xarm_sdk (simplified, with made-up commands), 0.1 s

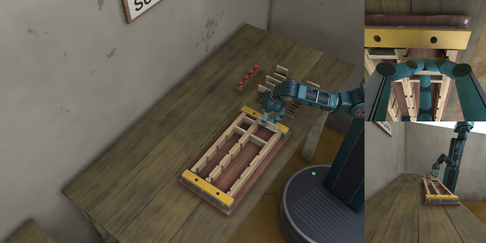R 313 -290 102, 8 0 -100, 28 96 2, 8, tips 0 -11 150, 9 5 150, -14 8 152. Base. Camera 1109 301 1260, -34 -55 -77, -80 60 -7
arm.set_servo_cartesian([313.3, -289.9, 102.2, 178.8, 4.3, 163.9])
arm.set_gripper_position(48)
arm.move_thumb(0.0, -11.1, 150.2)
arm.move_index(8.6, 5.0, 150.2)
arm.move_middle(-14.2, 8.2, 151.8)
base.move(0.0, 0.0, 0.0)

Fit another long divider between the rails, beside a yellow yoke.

arm.set_servo_cartesian([312.4, -289.6, 99.1, 178.8, 4.2, 163.9])
arm.set_gripper_position(0)
arm.move_thumb(0.0, -8.2, 148.7)
arm.move_index(1.4, 1.2, 146.0)
arm.move_middle(-3.8, 2.2, 146.4)
base.move(0.1, 0.0, 0.0)
